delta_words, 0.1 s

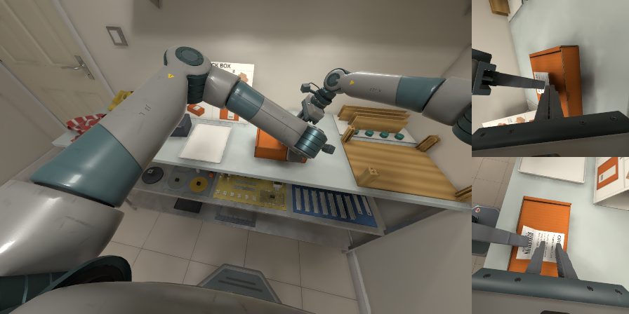R 236 458 557, -42 91 7, 17 0 99, 26. L 218 451 492, 12 67 74, -11 75 -66, 0. Base. Head 10 48. Camera 1396, 0 74 67, 100 0 0

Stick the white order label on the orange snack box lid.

R down 9 tipaway 0 open 1 L up 2 tipaway 0 open 14 B500500500 E501500
